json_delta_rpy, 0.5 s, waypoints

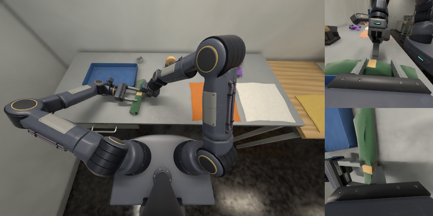R 434 124 877, 5 53 -85, -8 -84 -53, 0. L 425 168 904, -9 -97 -24, -100 9 0, 70. Base. Head 0 63. Camera 36 2 1488, 45 0 -89, 0 -100 0

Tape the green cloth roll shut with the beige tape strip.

{"right": {"position": {"x": -0.2, "y": -6.6, "z": -4.9}, "rotation": {"roll": 0.4, "pitch": 0.0, "yaw": -0.1}}, "left": {"position": {"x": 0.3, "y": -0.4, "z": -1.8}, "rotation": {"roll": 0.3, "pitch": -0.1, "yaw": 0.1}}, "base": {"forward": 0.5, "left": -0.4, "turn_left": 0.0}}
